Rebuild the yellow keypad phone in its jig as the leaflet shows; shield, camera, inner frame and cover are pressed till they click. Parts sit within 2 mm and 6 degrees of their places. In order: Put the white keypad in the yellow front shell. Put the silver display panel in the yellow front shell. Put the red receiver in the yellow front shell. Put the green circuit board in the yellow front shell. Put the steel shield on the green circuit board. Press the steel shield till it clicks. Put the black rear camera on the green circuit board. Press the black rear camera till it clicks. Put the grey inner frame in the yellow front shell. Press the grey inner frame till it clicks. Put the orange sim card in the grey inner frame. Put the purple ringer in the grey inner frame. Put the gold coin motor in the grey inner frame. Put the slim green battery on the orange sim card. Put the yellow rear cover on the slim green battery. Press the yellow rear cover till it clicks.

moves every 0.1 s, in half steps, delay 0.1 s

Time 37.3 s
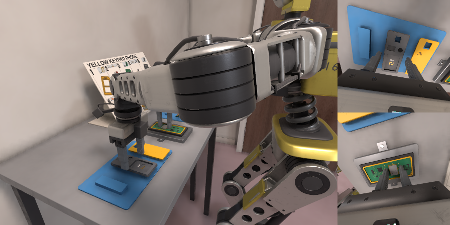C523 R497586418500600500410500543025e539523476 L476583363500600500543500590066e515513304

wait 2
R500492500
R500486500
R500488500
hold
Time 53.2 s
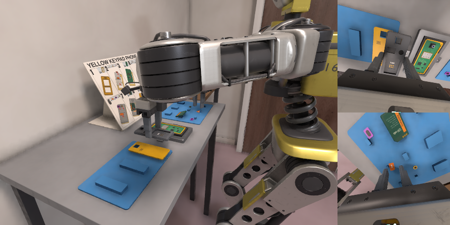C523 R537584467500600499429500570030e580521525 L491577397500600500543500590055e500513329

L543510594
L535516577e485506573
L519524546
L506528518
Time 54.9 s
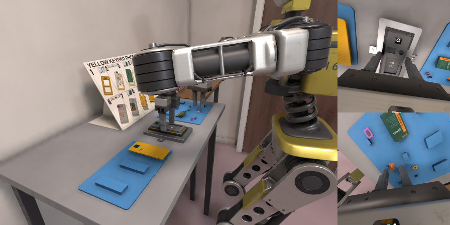C523 R537584467500600499429500570030e580520525 L500584416500600500542500591060e497517345

hold
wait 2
L500488500
L500478500
L500482500
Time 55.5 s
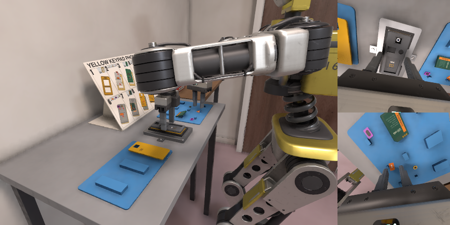C523 R537584467500600499429500570030e580520525 L500582416500600500542500591061e497516345

hold
hold
L500500500500502500460
L500500500500502500460
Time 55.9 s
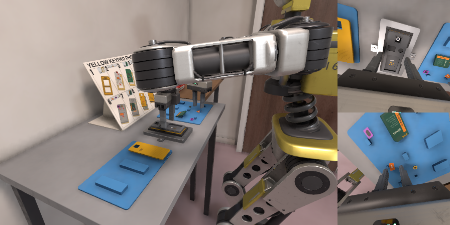C523 R537584467500600499429500570030e580520525 L500581416500600500543500590061e497516345

L500500500500500500460
hold
L500500500500500500460
L500500500500500500479
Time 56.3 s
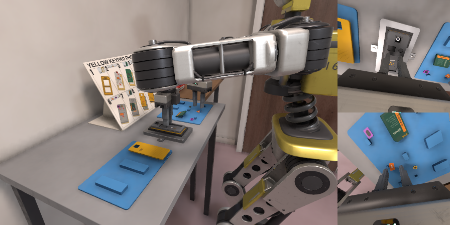C523 R537584467500600499429500570030e580520525 L500581416500600500543500590013e496516345

hold
hold
L499500502
L492504504
L488508506
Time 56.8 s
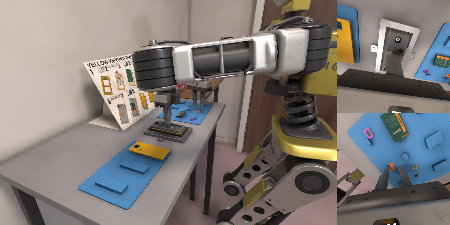C523 R537584467500600499429500570030e580520525 L499581417500600500543500590000e496516345

L489510504
L496510502
L500508500
hold
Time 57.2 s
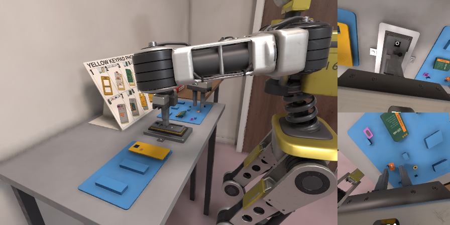C523 R537584467500600499429500570030e580520525 L498583417500600500543500590000e496517346

hold
L501510498
L501516498
L501522498
L501526498
L501526498
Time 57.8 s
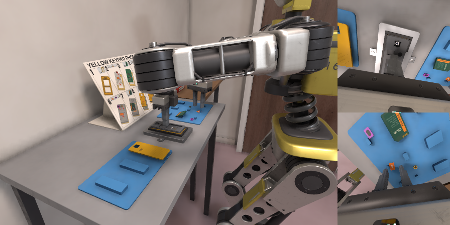C523 R538584467500600499429500570030e580520525 L498583417499600501543500590000e497517346

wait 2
L501524498
L501514498
L501504498
L501502498
hold
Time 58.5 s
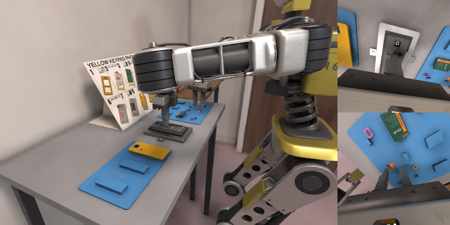C523 R537584467500600499429500570030e580520525 L498583417500600500543500590000e496517346

L500502500
hold
R500502500501500498479 L500498497
R500508500 L496484489
R500516500500500500471 L489470473
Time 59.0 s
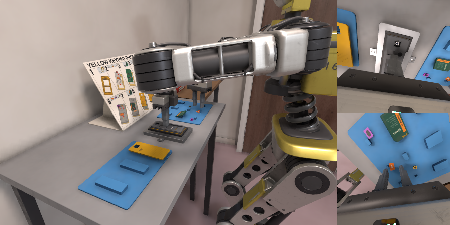C523 R537584467500600500429500570013e580520525 L498583417500600500543500590000e497516345

R500522500 L475472442
R500524500 L465484413500500500512
R498520499 L459496395
R500516500 L457500394498500499518
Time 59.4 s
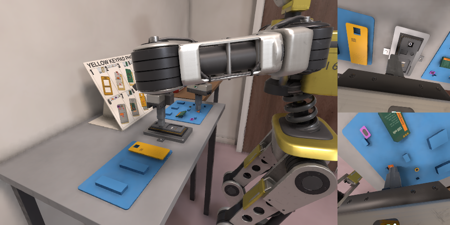C523 R537589467500600500429500570000e580523524 L492578403500600500543500590012e500514329

L457500394
L459500395500500500518
R504504511500498500500 L461502402e541492433
R507504521500496500500 L465504413500502500519e536490449
